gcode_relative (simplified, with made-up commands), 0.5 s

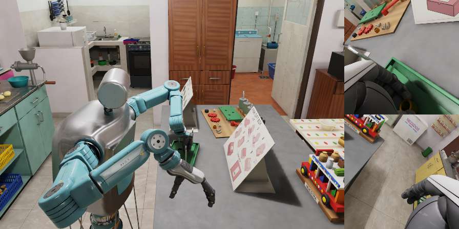R 493 -330 282, 0 0 -100, 100 0 0, 96, tips 15 -12 123, 21 106 124, 4 106 125. L 372 308 49, -2 -11 -99, -26 -96 11, 16, tips 16 -32 124, 24 -63 125, 6 -63 125. Base. Camera 582 -984 854, -20 89 -41, 98 22 -1

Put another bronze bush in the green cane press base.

T2 G91 G1 X0.1 Y1.6 Z-1.4 A0.5 B0.0 C0.0 S1.5
